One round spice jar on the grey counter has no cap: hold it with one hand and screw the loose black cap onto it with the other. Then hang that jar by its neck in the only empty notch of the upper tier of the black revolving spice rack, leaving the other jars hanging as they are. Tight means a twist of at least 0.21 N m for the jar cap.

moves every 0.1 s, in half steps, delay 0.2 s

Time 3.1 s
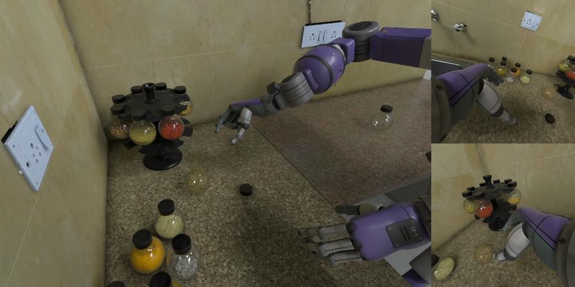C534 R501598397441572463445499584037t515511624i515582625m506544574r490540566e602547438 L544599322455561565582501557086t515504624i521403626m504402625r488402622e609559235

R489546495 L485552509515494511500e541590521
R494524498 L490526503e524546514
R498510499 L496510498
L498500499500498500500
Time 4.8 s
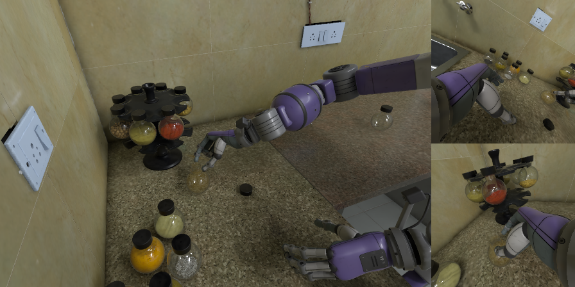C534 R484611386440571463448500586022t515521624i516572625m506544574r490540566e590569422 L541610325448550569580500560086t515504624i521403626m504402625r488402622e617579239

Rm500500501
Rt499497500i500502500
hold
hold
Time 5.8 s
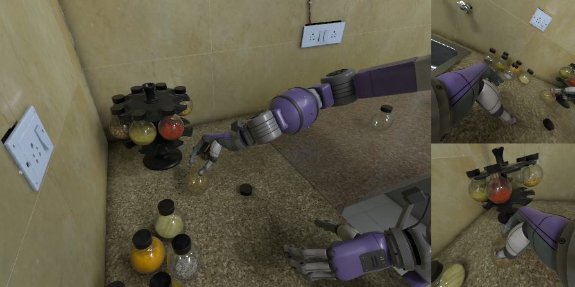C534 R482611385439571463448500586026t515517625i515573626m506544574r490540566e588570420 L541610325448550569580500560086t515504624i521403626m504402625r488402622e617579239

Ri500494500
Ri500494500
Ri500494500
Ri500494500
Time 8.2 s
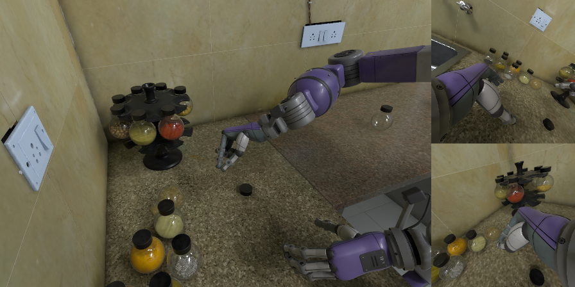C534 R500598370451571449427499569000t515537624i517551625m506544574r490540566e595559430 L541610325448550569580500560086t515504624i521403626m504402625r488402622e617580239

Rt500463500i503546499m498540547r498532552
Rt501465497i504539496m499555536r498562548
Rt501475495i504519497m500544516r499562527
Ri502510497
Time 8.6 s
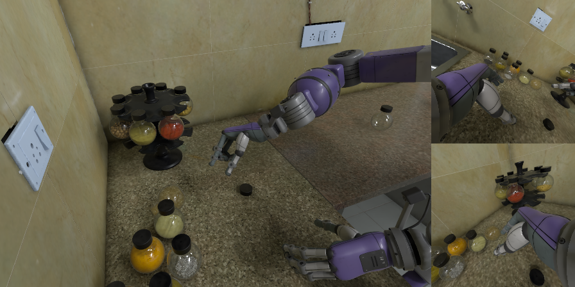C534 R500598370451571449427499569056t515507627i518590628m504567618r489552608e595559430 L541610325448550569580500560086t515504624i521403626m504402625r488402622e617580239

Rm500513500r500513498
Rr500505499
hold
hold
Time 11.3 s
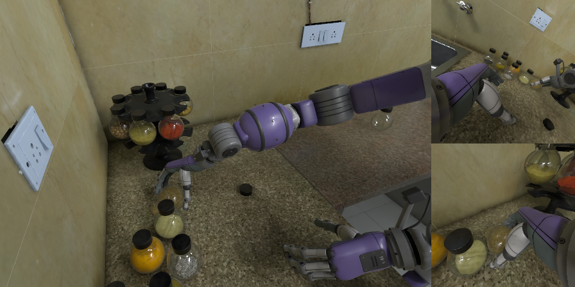C534 R465624367471586459418500558090t515494624i521599625m504599626r488600622e571570392 L541610325448550569580500560086t515504624i521403626m504402625r488402622e617580239

hold
R496502498500498500500t500506500i500495500m500496500r499496500
R493502497
R493500497i500495500m500496500r500496500
Rt500505500i500495500m500496500r500496500
Rt500506500i500495500m500496500r500496500
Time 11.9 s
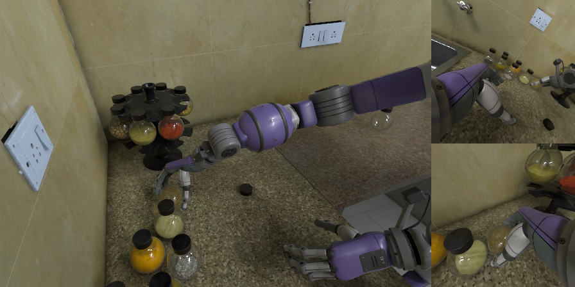C534 R464624366471586459418500557081t515500624i521595625m504596626r487596622e570570390 L541610325448550569580500560086t515504624i521403626m504402625r488402622e617580239

Ri500495500m500496500r500496500
Rt500505500i500495500m500495500r500496500
Rt500505500i500495500m500495500r500496500
Rt500501500i501500500m500495500r500496500
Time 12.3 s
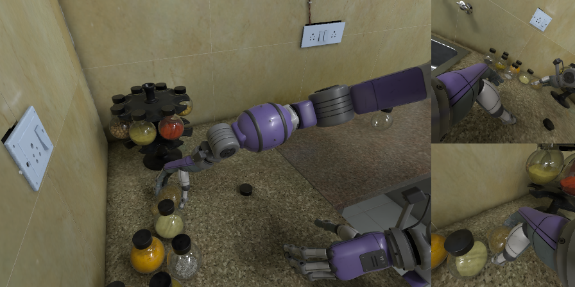C534 R464624366471586459418500557071t515505624i521589625m504592626r487592622e570570390 L541610325448550569580500560086t515504624i521403626m504402625r488402622e617580239

Rt500504500i500498500m500500499r500494500
Rt500512500i500495500m500499499
Rt500519499i499491500m500497499
Rt501518499i500490500m500495500
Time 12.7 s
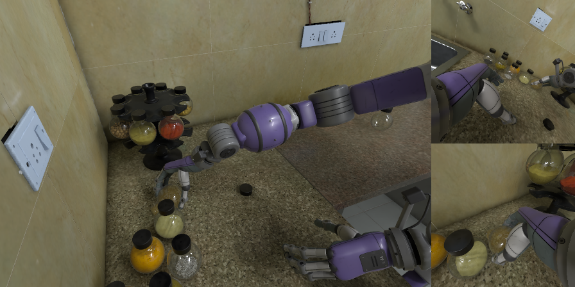C534 R464624366471586459418500557068t515506624i521588625m504590625r487585622e570570390 L541610325448550569580500560086t515504624i521403626m504402625r488402622e617580239

R502498501t501518499i500488500m500493500r500498500
R509486504m500492500r500497500e506492526
R520470508
R539460511500494500500
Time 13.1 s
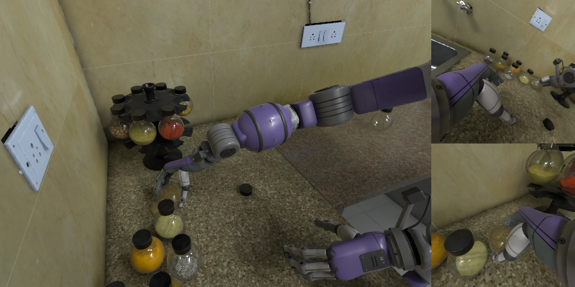C534 R464623366471586459418500557066t515508624i521587625m504590625r487584622e570570390 L541610325448550569580500560086t515504624i521403626m504402625r488402622e617580239

R555460509500484500500
R564468502500474500500
R566480497501466498500
R561490493499464497500
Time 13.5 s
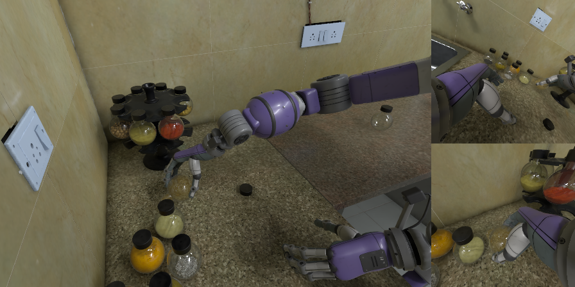C534 R475615368475587457413499548065t515508624i521586625m504589625r487583622e578567408 L541610325448550569580500560086t515504624i521403626m504402625r488402622e617580239

R555494492498464499500
R548500494498462499500
R542504493500462500500
R535506493500464500500
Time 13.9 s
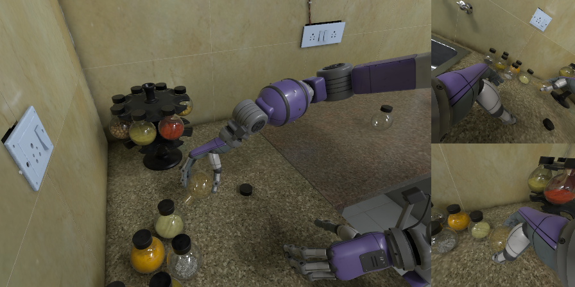C534 R488614367488587452403500523065t515508624i521586625m504589625r487583622e584564419 L541610325448550569580500560086t515504624i521403626m504402625r488402622e617580239

R532508491500464500500
R531508493498464499500
R531510493498466499500
R529514492500468500500
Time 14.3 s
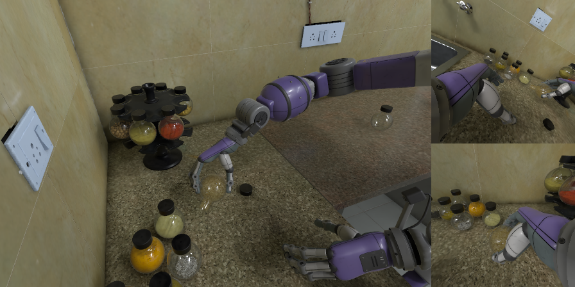C534 R496615365501587450400500497065t515508624i521586625m504589625r487583622e586563422 L541610325448550569580500560086t515504624i521403626m504402625r488402622e617580239

R525520491500472500500
R518528494500484500500
R509530499
R506526500e499504497
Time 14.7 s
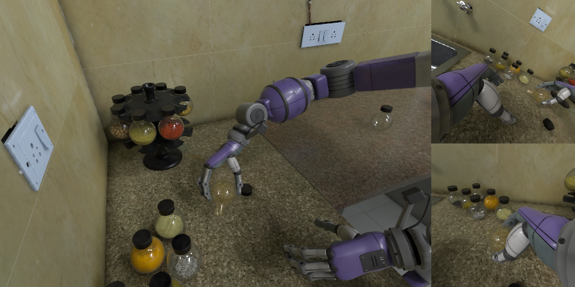C534 R501619364511586451402500478065t515508624i521586625m504589625r487583622e587565422 L541610325448550569580500560086t515504624i521403626m504402625r488402622e617580239

R504520500
hold
hold
R500500500
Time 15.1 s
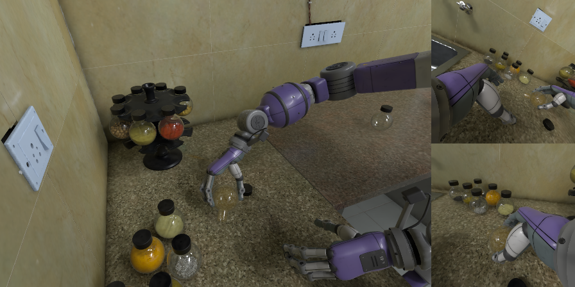C534 R502624364511586451402500478065t515508624i521586625m504589625r487583622e588566421 L541610325448550569580500560086t515504624i521403626m504402625r488402622e617579239

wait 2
R500500500500498500500t500509500i500495500m500497500
Rt499500500i500499500m500499500r500499500
R498500499500498500500t500499500i500501500m500501500r500501500
Rt500499500i500502500m500502500r500502500
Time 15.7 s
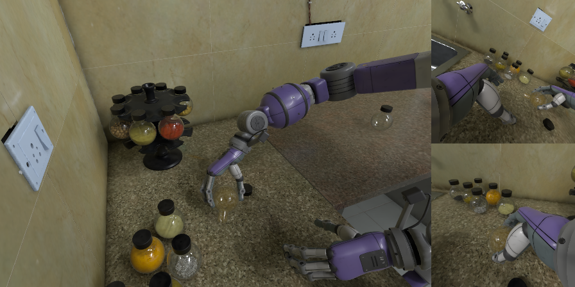C534 R502624364511586451403500477066t515507624i521587625m504589625r487583622e587566421 L541610325448550569580500560086t515504624i521403626m504402625r488402622e617580239

R500500500t500499500i500503500m500503500r500503500
Rt500498500i500503500m500503500r500504500
Rt500491500i500508500m500508500r500512500
R500498500t500490500i500509500m500508500r500513500
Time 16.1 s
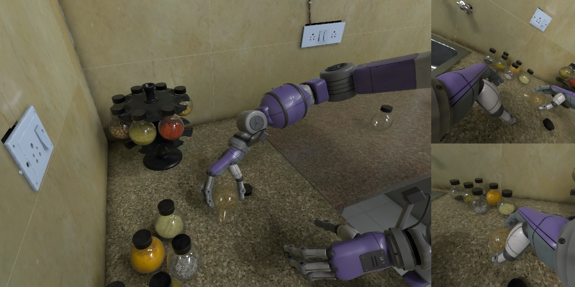C534 R502624364511586451403500477071t515504624i521590625m504592625r487586622e587566421 L541610325448550569580500560086t515504624i521403626m504402625r488402622e617580239

R499482508500502500500t500493500m500505500
R497464514503504499500
R494450508515508500500
R495446496528514501500
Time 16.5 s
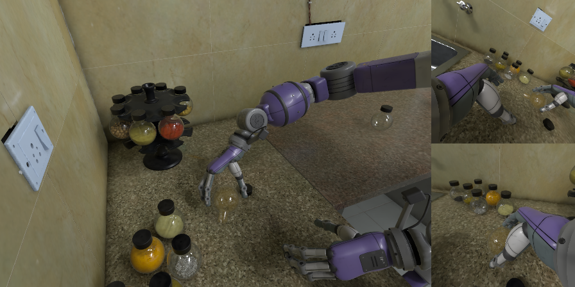C534 R502621365511587451402500478089t515495624i521598625m504599625r487598622e588565422 L541610325448550569580500560086t515504624i521403626m504402625r488402622e617580239

R496456479542520502500
R497472466552524504500e461484469
R492480456559528505500e446496443
R487484452560528501500
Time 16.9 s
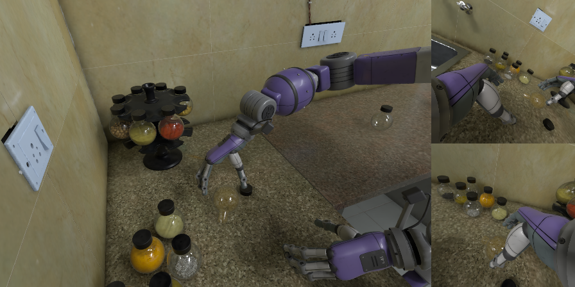C534 R501612363506596473401503490089t515495624i521599625m504599625r487599622e586559423 L541610325448550569580500560086t515504624i521403626m504402625r488402622e617579239

R485492446560528496500
R486502445559528494500
R487506447555524492500
R487508452549520492500e455492367
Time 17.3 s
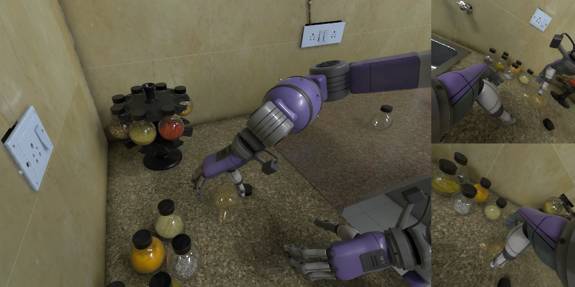C534 R498610354505598520401502515089t515495624i521599625m504599625r487599622e569560398 L541610325448550569580500560086t515504624i521403626m504402625r488402622e617580239

R491508464537516494500e472488389
R495504476526512495500e486492419
R498502488514506497500
R500504496
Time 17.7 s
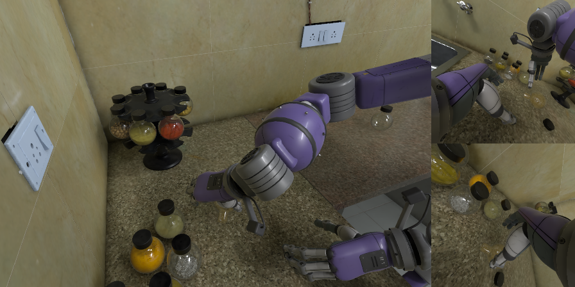C534 R496610347513588546404500528089t515495624i521599625m504599625r487599622e563558375 L541610325448550569580500560086t515504624i521403626m504402625r488402622e617579239

hold
hold
hold
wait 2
Ri499500500m500499500
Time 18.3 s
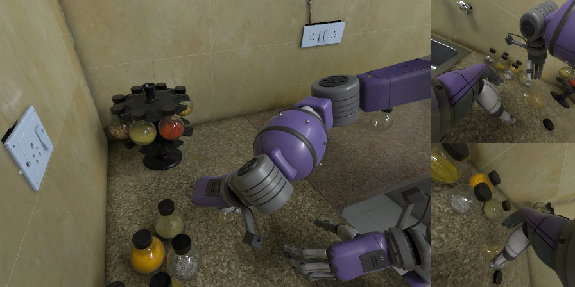C534 R496610346514587548404500528089t515495624i521599625m504599625r487599622e563558373 L541610325448550569580500560086t515504624i521403626m504402625r488402622e617580239

Rt500498500i498502500m500486498r500493500
Rt500496499i496505499m500459483r500468493
Rt500494499i495506499m501451464r502448471
Rt500494499m502461454r503451449
Rm502483466r504473455
hold
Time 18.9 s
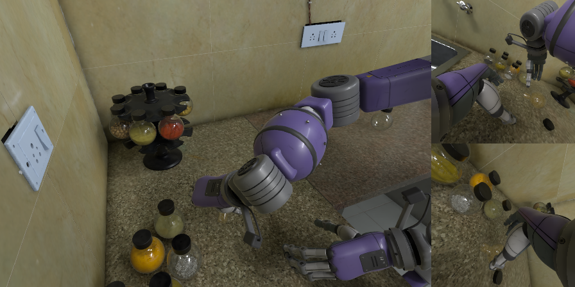C534 R496610346514587548404500528074t515490624i517605624m505553601r487555606e563558373 L541610325448550569580500560086t515504624i521403626m504402625r488402622e617580239

Ri499502499m500499494
Rr500500495
hold
Ri500503499
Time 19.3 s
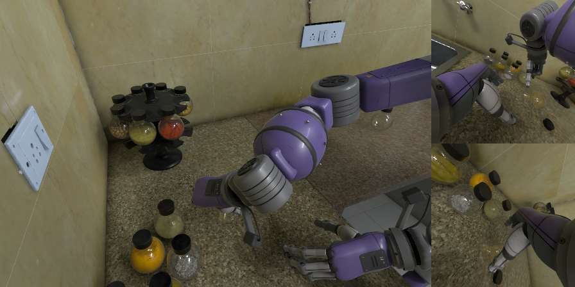C534 R496610346514587548404500528071t515488623i515603625m506543575r490540569e563558373 L541610325448550569580500560086t515504624i521403626m504402625r488402622e617580239

hold
hold
hold
R502516501t500507502i500498501
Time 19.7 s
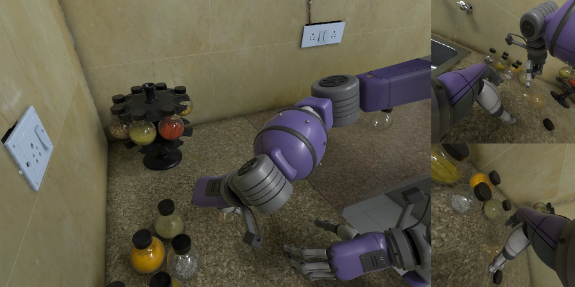C534 R496610346514587548404500528071t515488623i515605624m506543574r490540566e563558373 L541610325448550569580500560086t515504624i521403626m504402625r488402622e617580239

R503532503t500512501i500492501
R504544506t500516501i500488501
R504546506i500488501
R504546510t500510500i500487500
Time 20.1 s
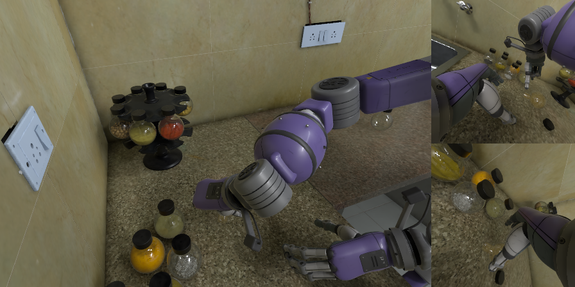C534 R497615347514587548404500529060t515496625i515600625m506543574r490540566e563561372 L541610325448550569580500560086t515504624i521403626m504402625r488402622e617580239

R504540512t500512500i500487500
R505534515t500507500i500489500
R504524512t500505500i500495500
R504518510t500503500i500496500
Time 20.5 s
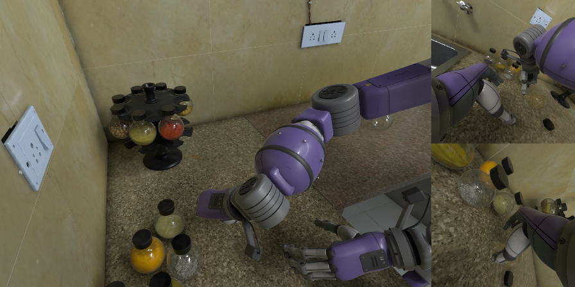C534 R498624349514587548404500528038t515511625i515583625m506543574r490540566e565565373 L541610325448550569580500560086t515504624i521403626m504402625r488402622e617580239

R503516508
R501510507t500498500i500499500
Rt500504500i500495500m500500499
R500500500t500501500i500499500m501500500
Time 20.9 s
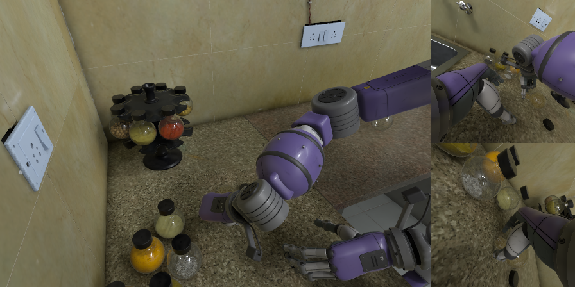C534 R498628351514587548404500528032t515514625i515579625m506543574r490540566e566566374 L541610325448550569580500560086t515504624i521403626m504402625r488402622e617580239

Rt500504500i500496500
Rt500501500i500502500m500500501
Rt500500499
Rt500499500
hold
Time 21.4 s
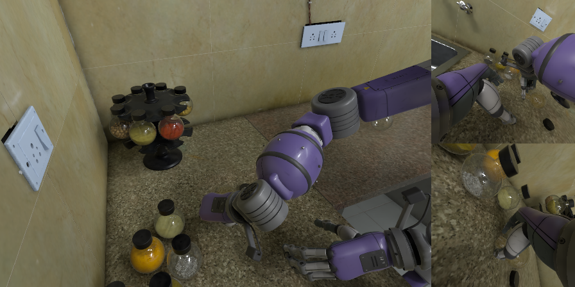C534 R498628351514587548404500528029t515516624i515577625m506543575r490540566e566567374 L541610325448550569580500560086t515504624i521403626m504402625r488402622e617580239

R500500500500498500500t500503500i500497500
R502500501t500505500i500495500
R506502502500498500500t500505500
Rt500504500i500495500
R503500499t500504500i500495500
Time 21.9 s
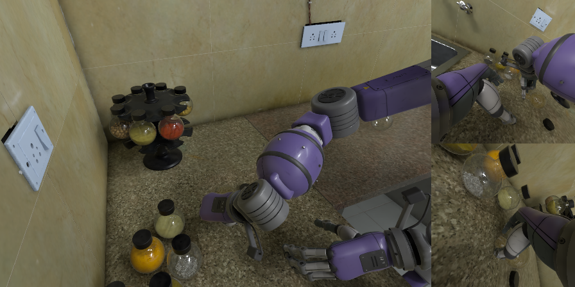C534 R499628351513587548404500527024t515520624i515574625m506543575r490540566e566567376 L541610325448550569580500560086t515504624i521403626m504402625r488402622e617580239

Rt500504500i500495500
Rt500504500i500495500
Rt500504500i500495500
Rt500504500i500495500
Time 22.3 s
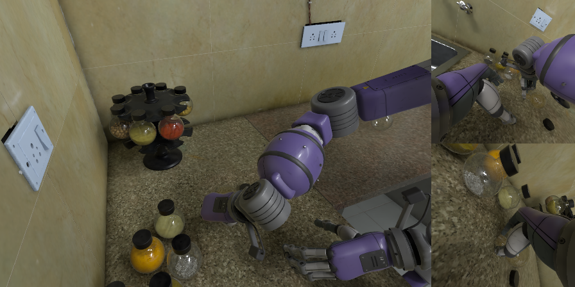C534 R499628351513587548404500527017t515524624i516568626m506543575r490540566e566567376 L541610325448550569580500560086t515504624i521403626m504402625r488402622e617580239

Rt500504500i500495500
Rt500502499i500497499m500500499
Rt500507498i500493498m500500498r500501498
Rt500511497i501489496m500500497r500500497
Rt501511497m500500497
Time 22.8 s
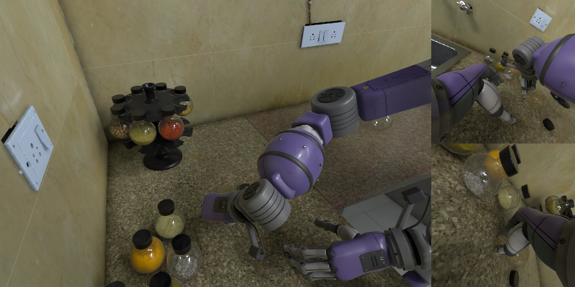C534 R499628351513587548404500527014t515526624i515565625m506543574r490540566e566567376 L541610325448550569580500560086t515504624i521403626m504402625r488402622e617580239

Rt501512497i502489497m500500497r500500497
Rm500500497r500500497
R499498502m500500497
R501482507493500501500t501511498m500500497r500500497
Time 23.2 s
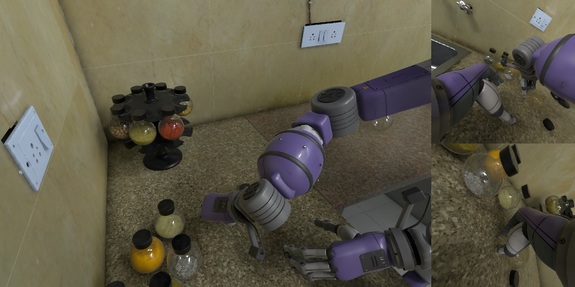C534 R499628351513587548404500527012t515527624i515564625m506543571r490540562e566567376 L541610325448550569580500560086t515504624i521403626m504402625r488402622e617580239

R504464512488502504500
R504454517485502505500m500500497r500501497
R504452517481502505500e503476555
R505456519475500507500m500500497r500501498e509476567
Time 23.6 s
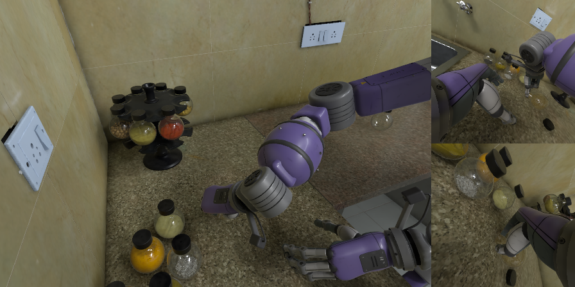C534 R499623353512590543404500528012t515527624i516565625m506544567r490540559e566565381 L541610325448550569580500560086t515504624i521403626m504402625r488402622e617580239

R506456522468500509500
R507460525466500510500
R507462525463500511500m500501498r499501499
R508468523464500509500
